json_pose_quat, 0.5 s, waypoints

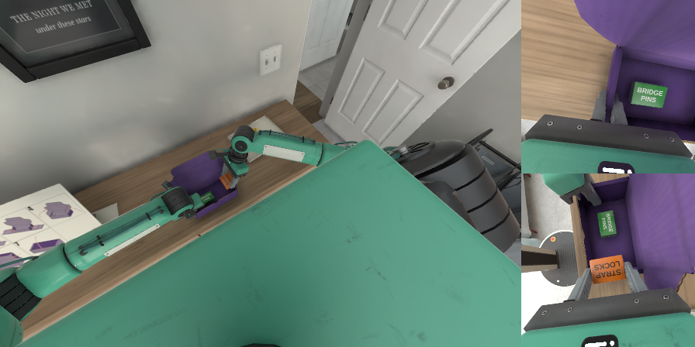R 475 -115 89, -1 42 -91, 100 3 0, 57. L 463 66 25, 24 0 -97, 2 -100 1, 9. Base. Camera 110 -36 766, 41 -26 -87, -53 -85 0
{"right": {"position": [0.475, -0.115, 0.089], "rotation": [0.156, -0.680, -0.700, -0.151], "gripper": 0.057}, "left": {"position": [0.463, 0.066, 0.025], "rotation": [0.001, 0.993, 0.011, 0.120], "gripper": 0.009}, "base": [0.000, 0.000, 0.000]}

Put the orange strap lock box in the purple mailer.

{"right": {"position": [0.484, -0.060, 0.028], "rotation": [0.156, -0.679, -0.701, -0.151], "gripper": 0.054}, "left": {"position": [0.462, 0.068, 0.020], "rotation": [0.001, 0.994, 0.012, 0.106], "gripper": 0.000}, "base": [0.000, 0.000, 0.001]}
